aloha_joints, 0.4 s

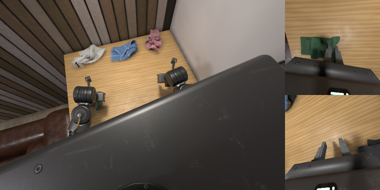R joints -12 20 -21 127 28 -85 20, 392 -289 912, 45 -8 -89, -32 -94 -8, 40. L joints 7 9 -40 109 16 -94 0, 443 109 890, 31 -3 -95, -41 -91 -10, 8. Torso joints 902. Base. Head -24 68. Camera 103 -23 1572, 34 -15 -93, -41 -91 0
[0.126, 0.152, -0.690, 1.899, 0.277, -1.643, -0.003, 0.07, -0.217, 0.356, -0.365, 2.211, 0.481, -1.478, 0.352, 0.37, 0.902, 0.000, 0.000, 0.000, -0.418, 1.185]

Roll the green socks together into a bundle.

[0.072, 0.190, -0.605, 2.001, 0.350, -1.628, 0.057, 0.07, -0.218, 0.355, -0.364, 2.211, 0.481, -1.477, 0.350, 0.37, 0.902, 0.000, 0.000, 0.001, -0.418, 1.185]
